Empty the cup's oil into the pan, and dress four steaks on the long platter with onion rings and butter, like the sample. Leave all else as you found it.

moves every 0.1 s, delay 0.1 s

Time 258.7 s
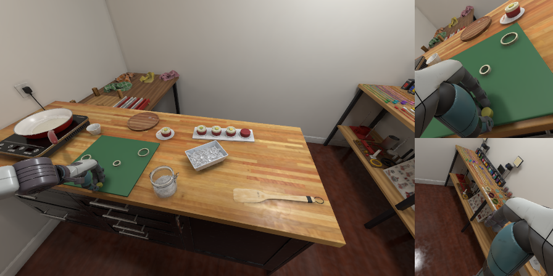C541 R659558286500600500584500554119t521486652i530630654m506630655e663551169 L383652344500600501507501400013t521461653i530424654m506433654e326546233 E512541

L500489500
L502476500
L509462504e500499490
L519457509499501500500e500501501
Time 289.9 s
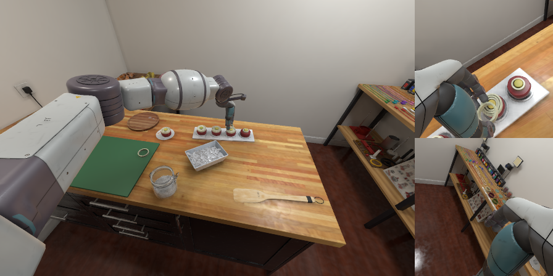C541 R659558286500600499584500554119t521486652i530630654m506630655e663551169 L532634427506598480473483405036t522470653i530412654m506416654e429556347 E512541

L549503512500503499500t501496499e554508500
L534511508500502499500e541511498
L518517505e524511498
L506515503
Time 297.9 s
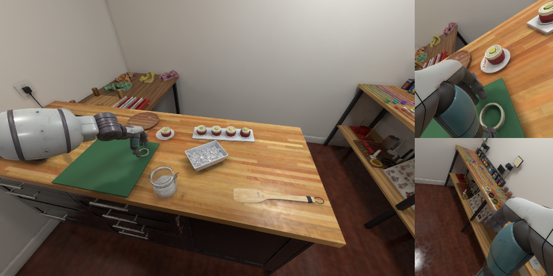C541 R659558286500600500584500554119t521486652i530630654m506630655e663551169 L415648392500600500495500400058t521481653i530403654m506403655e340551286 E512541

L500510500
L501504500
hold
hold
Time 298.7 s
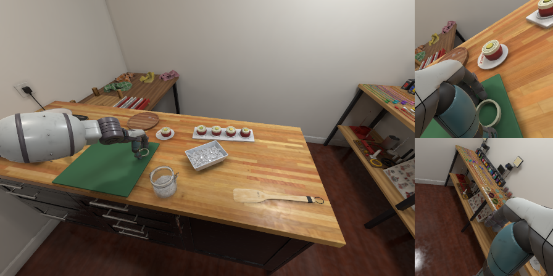C541 R659558286500600500584500554119t521486652i530630654m506630655e663551169 L415652392500600500495500400058t521481653i530403654m506403654e341553288 E512541

Lt500495500i500504500m500505500
Lt501500500i500499500m500505500
Lt500501500i500499500m500505500
Lm500505500
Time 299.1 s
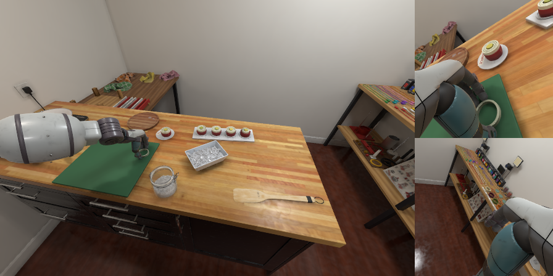C541 R659558286500600500584500554119t521486652i530630654m506630655e663551169 L415652392500600500495500400051t521479653i530406654m506410654e341553288 E512541

Lt500497500i500501500m500499500
Lt500495500i500503500m500499500
hold
Lt501494499m500502499
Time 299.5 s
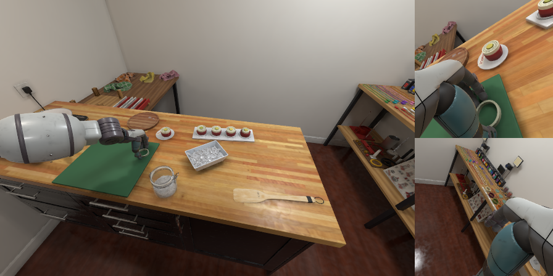C541 R659558286500600500584500554119t521486652i530630654m506630655e663551169 L415652392500600500495500400051t521479653i530406654m506411655e341553288 E512541

Li500503500
hold
Lm500502500
hold
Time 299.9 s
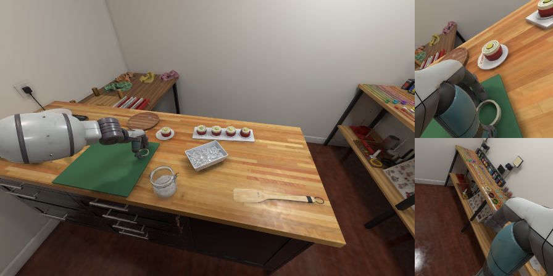C541 R659558286500600500584500554119t521486652i530630654m506630655e663551169 L415652392500600500495500400048t521478653i530407655m506411654e341553287 E512541

Lt500496500
hold
hold
L499491500
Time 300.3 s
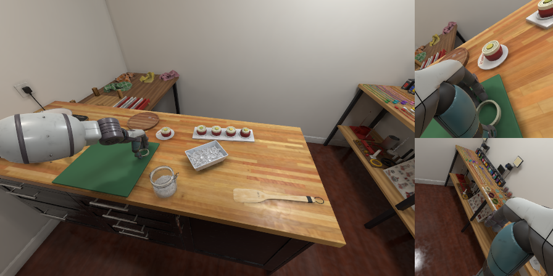C541 R659558286500600500584500554119t521486652i530630654m506630655e663551169 L415652392500600501495501400048t521477653i530407655m506411655e341553287 E512541

L501479500
L507464503e498489497
L516458505499501500500e502487504
L531462509e510490517
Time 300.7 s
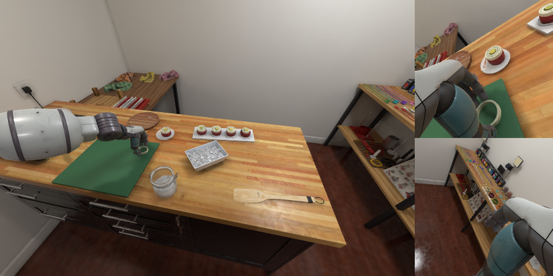C541 R659558286500600500584500554119t521486652i530630654m506630655e663551169 L417642393500600501495501400048t521477653i530407655m506411655e341549287 E512541

L544476512498502499500e518493530
L553488516497503499500
L554494518497503499500
L555495517498503499500
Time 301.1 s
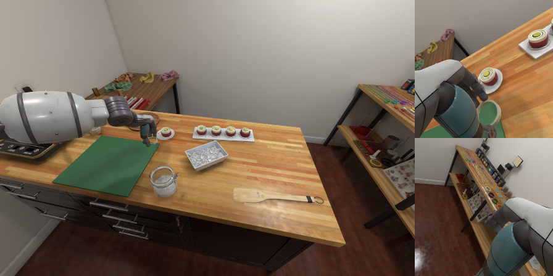C541 R659558286500600499584500554119t521486652i530630654m506630655e663551169 L432633397501600498492498400048t521477653i530407655m506411655e346547296 E512541

L554496516498503499500e533496539
L555495516498503499500e535495538
L554495516499503499500e537496537
L555498515498503499500e538499535
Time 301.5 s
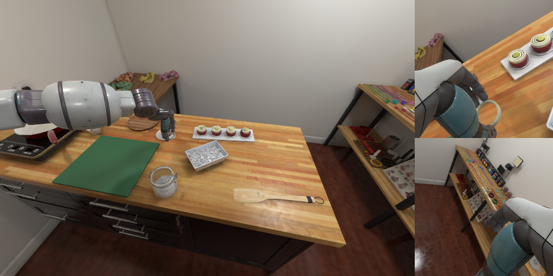C541 R659558286500600500584500554119t521486652i530630654m506630655e663551169 L454631404502600495488495401048t521477653i530407655m506411655e360546313 E512541

L555499516498503499500e539500533
L555497517499503499500e541500531
L554500516499503499500e542501529
L554500516498503499500e544501527
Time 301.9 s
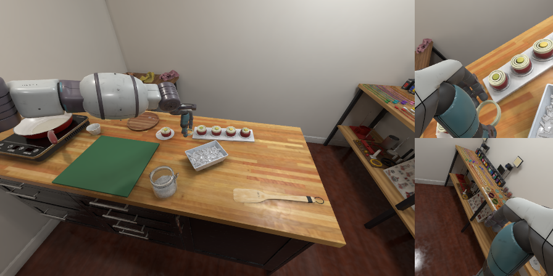C541 R659558286500600499584500554119t521486652i530630654m506630655e663551169 L479631410503600491483492402048t521477653i530407655m506411655e380546329 E512541

L554500516498503499500e545502526
L555501516499503499500e546503524
L554503515499503499500e547505522
L555501516499503498500e549505519
